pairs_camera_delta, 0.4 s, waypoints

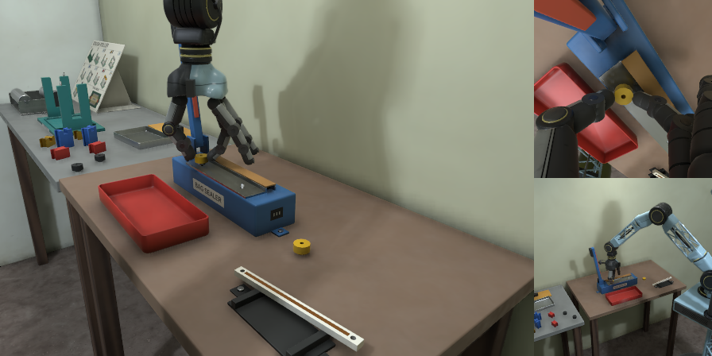R -136 -56 853, -1 93 36, 100 3 -5, 23, tips 0 -23 175, 30 106 172, 0 23 178, -30 102 173. Camera 355, 1 -93 -36

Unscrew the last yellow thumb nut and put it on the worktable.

position x=+0 y=-1 z=+2 rotation rx=-0.4 ry=+33.7 rz=+13.1 grip=+4 thumb thumb_x=+0 thumb_y=-3 thumb_z=+0 index index_x=+0 index_y=-1 index_z=+0 middle middle_x=+0 middle_y=+3 middle_z=+0 ring ring_x=+0 ring_y=+5 ring_z=-3
